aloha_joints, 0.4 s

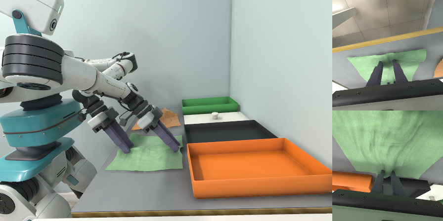R joints 96 22 -115 102 -128 66 -83, 572 -83 18, 59 -3 -81, 4 100 0, 23. L joints 93 -4 -106 110 -121 86 -64, 389 -74 17, 50 -2 -86, 4 100 0, 32. Torso joints 294. Base. Camera 598 -652 330, -8 95 -29, 99 6 -9
[1.619, -0.063, -1.857, 1.923, -2.113, 1.500, -1.110, 0.25, 1.681, 0.390, -2.000, 1.776, -2.236, 1.155, -1.457, 0.18, 0.294, 0.000, 0.000, 0.000]

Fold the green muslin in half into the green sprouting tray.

[1.613, -0.066, -1.860, 1.913, -2.114, 1.502, -1.099, 0.17, 1.680, 0.397, -2.003, 1.777, -2.231, 1.140, -1.475, 0.05, 0.293, 0.000, 0.000, 0.000]
